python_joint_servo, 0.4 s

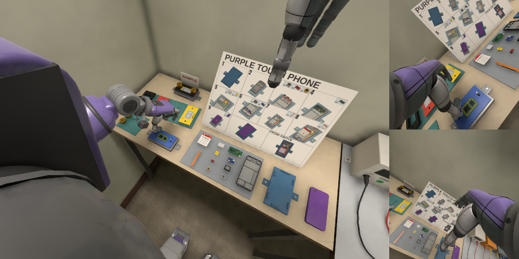R joints 126 19 -78 121 -98 103 -80, 354 32 458, 0 0 -100, 100 0 0, 96, tips 15 -12 123, 21 106 124, 4 106 125, -13 107 122. L joints -4 48 2 114 49 -54 -2, 365 315 69, -1 -2 -100, -95 31 1, 33, tips 16 -14 111, 15 -80 112, 6 -43 74, -10 -40 66. Torso joints 516. Base. Head 30 56. Camera 93 36 599, 48 28 -83, 50 -87 0
right.servo_j([2.203, 0.324, -1.356, 2.107, -1.702, 1.805, -1.400])
right.gripper.move(0.096)
right.move_thumb(0.015, -0.012, 0.123)
right.move_index(0.021, 0.106, 0.124)
right.move_middle(0.004, 0.106, 0.125)
right.move_ring(-0.013, 0.107, 0.122)
left.servo_j([-0.074, 0.838, 0.037, 1.989, 0.849, -0.946, -0.042])
left.gripper.move(0.033)
left.move_thumb(0.016, -0.014, 0.111)
left.move_index(0.015, -0.080, 0.112)
left.move_middle(0.006, -0.043, 0.074)
left.move_ring(-0.010, -0.040, 0.066)
torso.move(0.516)
base.move(0.000, 0.000, 0.000)
head.move(0.522, 0.982)

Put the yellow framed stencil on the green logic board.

right.servo_j([2.199, 0.325, -1.358, 2.107, -1.704, 1.803, -1.401])
left.servo_j([0.463, 0.830, -0.306, 1.489, 1.363, -1.112, -0.944])
left.gripper.move(0.034)
left.move_thumb(0.015, -0.013, 0.111)
left.move_index(0.015, -0.081, 0.112)
head.move(0.522, 0.980)
